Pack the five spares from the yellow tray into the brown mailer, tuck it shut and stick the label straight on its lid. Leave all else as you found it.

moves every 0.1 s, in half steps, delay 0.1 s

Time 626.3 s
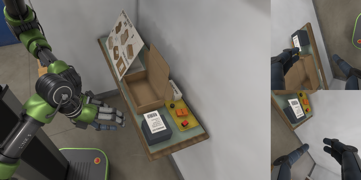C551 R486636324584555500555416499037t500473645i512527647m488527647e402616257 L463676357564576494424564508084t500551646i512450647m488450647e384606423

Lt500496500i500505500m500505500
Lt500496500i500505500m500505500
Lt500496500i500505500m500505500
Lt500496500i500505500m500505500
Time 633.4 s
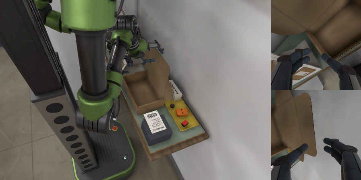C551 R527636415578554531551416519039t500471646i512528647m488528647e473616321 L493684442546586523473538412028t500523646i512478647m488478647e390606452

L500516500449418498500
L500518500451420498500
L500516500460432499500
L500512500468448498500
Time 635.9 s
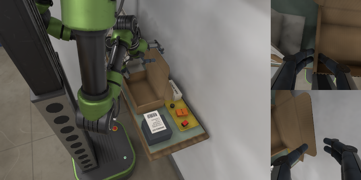C551 R527636415578554531551416519039t500471646i512528647m488528647e473616321 L493700442535593514536500407008t500513646i512488647m488488647e392607441

Lt500483491i500513494m500513494
Lt500473484i500520489m500520489
Lt500471483i500522489m500522489
R499500497 L499500497t500472484i500522489
R497500490 L497500490t500473484
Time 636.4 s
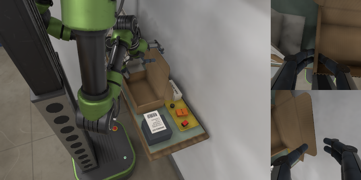C551 R527636415578554531551416519039t500471646i512528647m488528647e473616321 L493700442535593514536500407004t500510644i512490646m488490646e392607441

R495500479 L495500479
R493498463 L493500463
R491498451 L491500451
R490498453 L490498453
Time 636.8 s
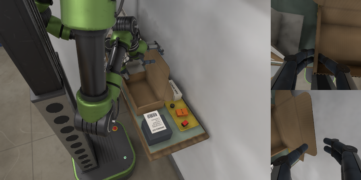C551 R526636412578555531551416520039t500471646i512528647m488528647e472615318 L492701439535593514536500407004t500510644i512490646m488490646e391606446

R494502461 L492498460
R504508478499500504500 L495498474
R519516496496500509500t500501500i500499500m500499500
R532526510494502515500t500505499i500496499m500496499
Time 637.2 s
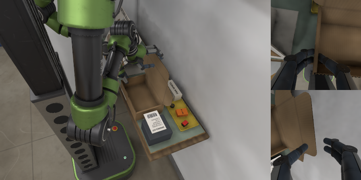C551 R525636405578555531551416520039t500471646i512528647m488528647e470613311 L491700433535593514536500407004t500510644i512490646m488490646e392606458

R540534518491502518500t500501500i500499500m500499500
R537540516492500514500t500501500i500499500m500499500
R525542512496500509500t500499500
R515540506
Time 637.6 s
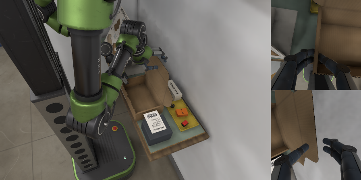C551 R531641407573563528558422522035t500473645i512526647m488526647e468615319 L491700432535593514536500407004t500510644i512490646m488490646e392606459

R508530501t500504500i500495500m500495500
R504518500t500512500i500488500m500488500
Ri500488500m500488500
Rt500502499i500497499m500497499
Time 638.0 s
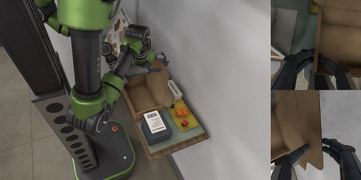C551 R533647408572564528560423523031t500475645i512524647m488524647e467616320 L491700432535593514536500407004t500510644i512490646m488490646e392606459

Rt500512495i500490496m500490496
Rt500522490i500482493m500482493
Rt500528485i500477490m500477490
Rt500522488
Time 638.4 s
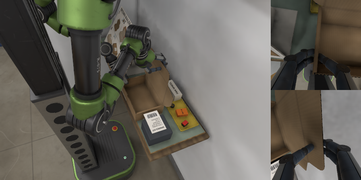C551 R533647408572564528560423523005t500489642i512511645m488511645e467616320 L491700432535593514536500407004t500510644i512490646m488490646e392606459

Rt500520489i500481491m500481491
R498500499t500519491
R496500499
R495502496
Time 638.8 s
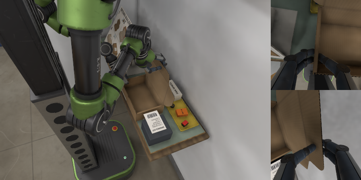C551 R533647408571565528560424523001t500492641i512509645m488510645e467616321 L491700432535593514536500407004t500510644i512490646m488490646e392606459

R493506495
R490512494504500491500
R488518493505500482500
R486524492509500471500t500517491i500480490m500480490
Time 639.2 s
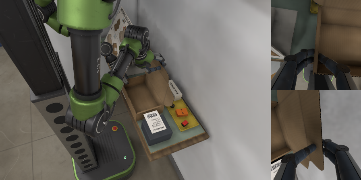C551 R532648408572564528560423523000t500493641i512510645m488510645e467615319 L491700432535593514536500407004t500510644i512490646m488490646e392606459

R486530492513500462500
R484538492517500457500t500513493i500478488m500478488
R482544491517500455500
R480546490517500455500t500509496i500477487m500477487
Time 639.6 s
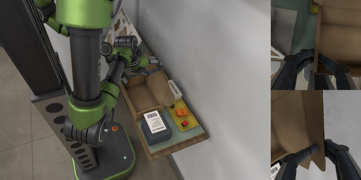C551 R529650407582547531544412517000t500498639i512511646m488511646e470612309 L491700432535592514536500407004t500510644i512490646m488490646e392606459

R480548490517498455500 Lt500474485i500522488
R486544492517498457500
R491536495514498463500
hold
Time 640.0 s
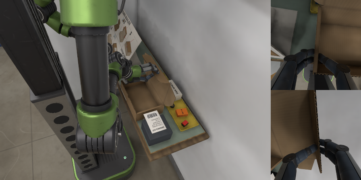C551 R527656406591521535519402508000t500496640i512510645m488510645e479610303 L491700432535592514536500407004t500510644i512490646m488490646e392606459

R499506497501500496500t500509496i500484492m500484492 Lt500480489i500517491m500516492
R501486498493500519500t500503499i500494498m500494498 Lt500493497i500506498m500506498
R501470498485500539500t500499500i500501500m500501500 Lt500501500i500499500m500499500
R501462498481500548500t500498500i500502500m500502500 Lt500502500i500498500m500498500
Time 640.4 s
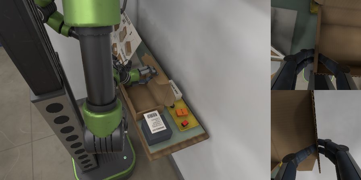C551 R526657406593514535513401505000t500495641i512510645m488510645e481610304 L491700432535593514536500407004t500511645i512490646m488490646e392606459

R501462498480500550500t500497500i500503500m500503500 Lt500503500i500497500m500497500
R500474500488500536500t500496500i500503499m500503499 Lt500503500i500496500m500496500
Rt500484503i500513501m500513501 Lt500508500i500492500m500492500
Rt500482504i500513501m500513501 Lt500506500
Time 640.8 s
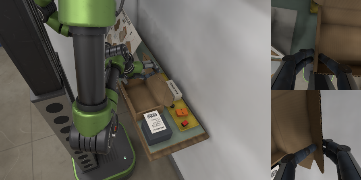C551 R526652405585541532538409515004t500492641i512513645m488513645e473610304 L490700432535593514536500407011t500515645i512487646m488487646e392606459

R500498500499500502500t500484503i500511501m500511501 Lt500505500
Rt500491502m500506501
Rt500495501
R500500500i500502500
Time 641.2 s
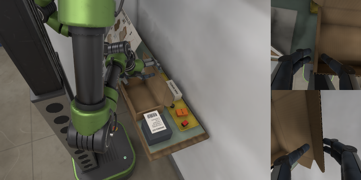C551 R526652405584544532541410516035t500474644i512526646m488526646e472611305 L491700432535593514536500407024t500521645i512480646m488480646e392606459

R494494498 L500492500
R483486493 L500478500
R469470490503504503500t500493501i500507501m500507500 L500454504499498502500t500507500i500492500m500492500
R458452486506510511500 L501428513499494504500
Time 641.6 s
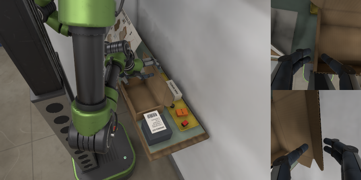C551 R524650405584544532541410516039t500472645i512528646m488527647e473610305 L491698432535593514536500407025t500522645i512479646m488480646e391606459

R460432493513524527500t500494500 L505402530498484510500i500494500
R477422504523542545500i500502500 L510386551496474516500
R504422519532558562500 L516376570496464520500
R533432530539568571500 L517372584496458522500
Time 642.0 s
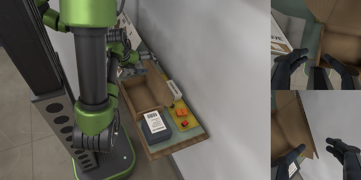C551 R519640404580555524557418500052t500465645i512534647m488534647e475611305 L492682437528595515545501411039t500528645i512473646m488472646e386603454

R560454538539574575500 L519368589495456524500
R584486543539576577500 L523368590494454526500
R597518544532574579500 L527370590493454523500
R602546542524570582500 L533372592490452520500
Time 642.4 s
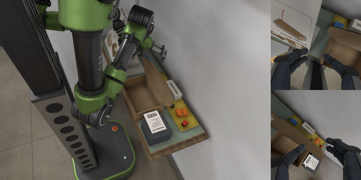C551 R528634410556582509576453456052t500465645i512534647m488534647e470617327 L494660452512598516565505424039t500528645i512472646m488472646e391606438

R591556536515560577500 L536378595486450509500
R573550526510546564500 L536386602482448497500
R545534516507530543500 L528404594482452485500
R521518508 L516424579485462479500
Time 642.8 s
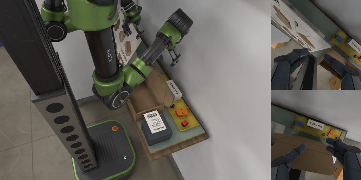C551 R542644415519598504569490428052t500465645i512534647m488534647e481619347 L500641468504599509584501446039t500528645i512472646m488472646e410614433

L505450553490474481500
L500472528496486488500
hold
hold
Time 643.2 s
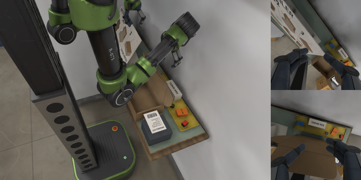C551 R543645416513599505566495425052t500465645i512534647m488534647e485619349 L502632476513599505591490459039t500528645i512472646m488472646e419616431

L500500500
hold
R500502500t500496500i500504500m500504500
R507518503497488492500t500494500i500506500m500506500
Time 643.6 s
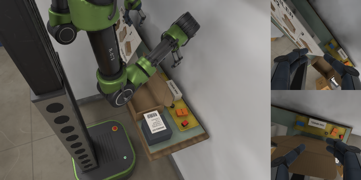C551 R543645416513599505566495425052t500464645i512534647m488534647e485619349 L502632477513599505591490459039t500528645i512472646m488472646e419616431

R517544507493472484500t500495500
R535582514487446472500
R548618521484426464500
R551642522480408462500
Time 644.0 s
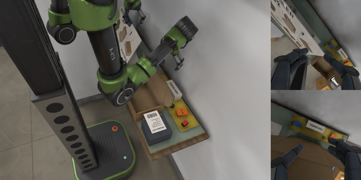C551 R548654418522597504578485439063t500459645i512539647m488539647e485619350 L502632477513599505591490459039t500528645i512472646m488472646e419616431

R546654520478396468500
R541654516475392477500
R535648514473394487500
R531620510476412495500
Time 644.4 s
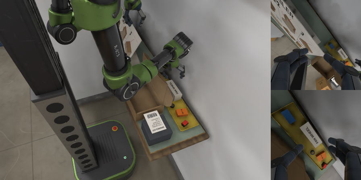C551 R556679422536593509593465494063t500459645i512540647m488540647e490618355 L502632477513599505591490459039t500528645i512472646m488472646e419616431

R527586508483434500500
R518548505489460502500
hold
hold
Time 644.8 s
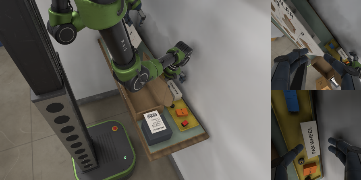C551 R561694423532594512588466532063t500459645i512540647m488540647e498616363 L502633477513599505591490459039t500528645i512472646m488472646e419616431

hold
hold
hold
hold
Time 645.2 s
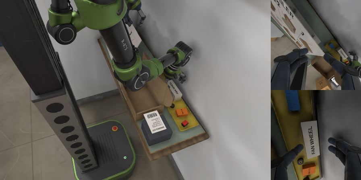C551 R561694423532594512588466533063t500459645i512540647m488540647e498615364 L502632477513599505591490459039t500528645i512472646m488472646e419616431

R498510499
R496522499
R494534498502502501500
R494542498
R497544497
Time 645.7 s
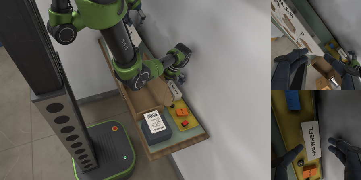C551 R561696423532594512588466533063t500459645i512540647m488540647e499615364 L502632477513599505591490459039t500528645i512472646m488472646e419616431

R497544497
R499536497
R496528499
R498514499
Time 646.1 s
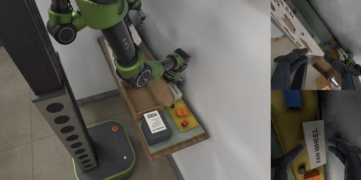C551 R560705423531594512588466532063t500459645i512540647m488540647e501614366 L502632477513599505591490459039t500528645i512472646m488472646e419616431

R498506499
hold
Rt500504500i500496500m500496500
Rt500512500i500488500m500488500
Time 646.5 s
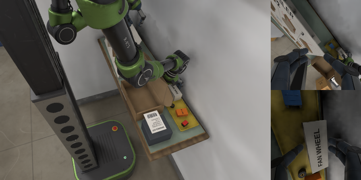C551 R560707423532594512588466532063t500459645i512540647m488540647e501614366 L502632477513599505591490459039t500528645i512472646m488472646e419616431

Rt500512500i500488500m500488500
Rt500502500i500498500m500498500
Rt500506499i500496499m500495499
Rt500512497i500492498m500491498
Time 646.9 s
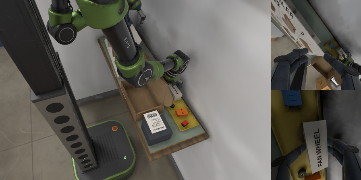C551 R560707423532594512588466532047t500467646i512531647m488532647e501614366 L502632477513599505591490459039t500528645i512472646m488472646e419616431

R498496499t500516496i500488497m500488497
R498486499t500514496
R498472499t500515496i500488497m500487497
R499454497
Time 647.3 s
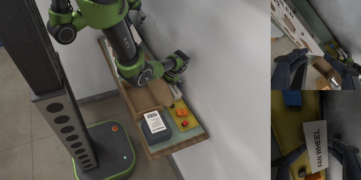C551 R560706423531594512588466532044t500469645i512530646m488531646e501614366 L502632477513599505591490459039t500528645i512472646m488472646e419616431

R499442497
R499442497
R498452499
R498468499
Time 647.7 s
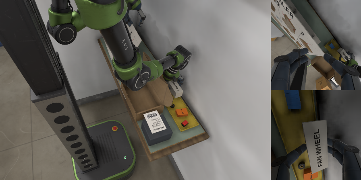C551 R560698423532594512588466532044t500469645i512530646m488530646e499615364 L502632477513599505591490459039t500528645i512472646m488472646e419616431

hold
hold
hold
hold
